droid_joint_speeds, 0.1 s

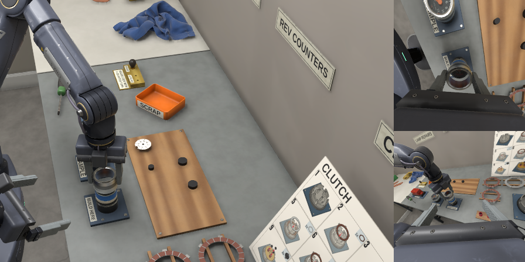R joints 11 -44 -10 142 37 52 112, 275 -191 248, 68 56 -48, 51 -83 -24, 110. L joints -15 34 25 104 146 -63 137, 388 13 98, 1 0 -100, 98 -21 1, 58. Torso joints 490. Camera 400 -949 1044, 16 75 -64, 98 -18 4

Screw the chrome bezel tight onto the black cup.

[0.00, 0.00, 0.00, 0.00, 0.00, 0.00, 0.00, 0.00, 0.01, 0.01, -0.01, 0.00, -0.01, 0.01, -0.01, 0.50, 0.000]
